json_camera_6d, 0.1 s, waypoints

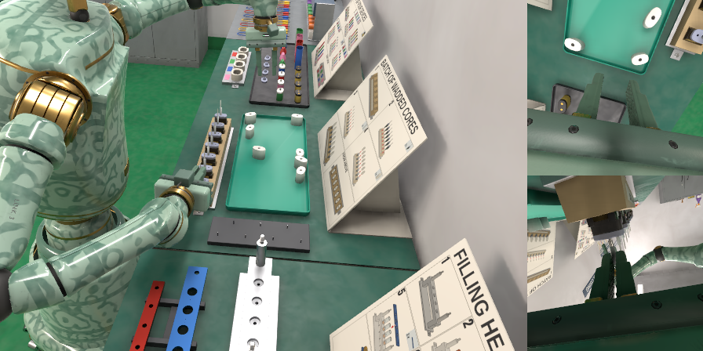R -146 -8 966, 19 -45 87, -98 -17 13, 5. L 10 -305 1249, 3 86 51, -100 2 2, 30. Base. Camera 678, 5 -80 -60
{"right": {"position": [-0.146, -0.008, 0.966], "rotation": [-0.089, 0.875, 0.476, -0.978, -0.168, 0.125], "gripper": 0.005}, "left": {"position": [0.010, -0.305, 1.249], "rotation": [-0.004, 0.510, -0.860, -1.000, 0.024, 0.019], "gripper": 0.030}, "base": [0.000, 0.000, 0.000]}

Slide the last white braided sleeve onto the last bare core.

{"right": {"position": [-0.146, 0.001, 0.973], "rotation": [-0.091, 0.876, 0.474, -0.978, -0.169, 0.125], "gripper": 0.007}, "left": {"position": [0.010, -0.306, 1.248], "rotation": [-0.004, 0.510, -0.860, -1.000, 0.024, 0.019], "gripper": 0.030}, "base": [-0.001, 0.000, -0.001]}
